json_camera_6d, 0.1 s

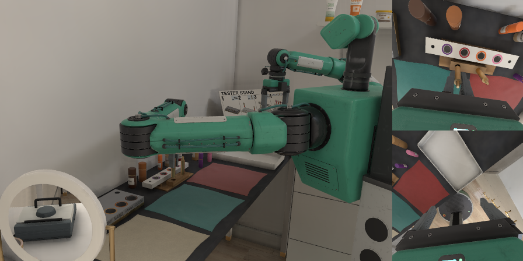R 327 -94 1547, -3 97 26, 83 -12 55, 110. L -84 123 1380, -4 96 27, 46 -22 86, 15. Base. Camera 567, 3 -97 -26
{"right": {"position": [0.327, -0.094, 1.547], "rotation": [-0.562, -0.229, 0.795, 0.827, -0.122, 0.549], "gripper": 0.110}, "left": {"position": [-0.084, 0.123, 1.380], "rotation": [-0.888, -0.155, 0.432, 0.458, -0.221, 0.861], "gripper": 0.015}, "base": [0.000, 0.000, 0.000]}

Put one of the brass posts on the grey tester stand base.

{"right": {"position": [0.327, -0.094, 1.547], "rotation": [-0.562, -0.230, 0.795, 0.827, -0.121, 0.549], "gripper": 0.110}, "left": {"position": [-0.088, 0.099, 1.368], "rotation": [-0.888, -0.155, 0.433, 0.458, -0.221, 0.861], "gripper": 0.000}, "base": [0.000, 0.000, 0.000]}
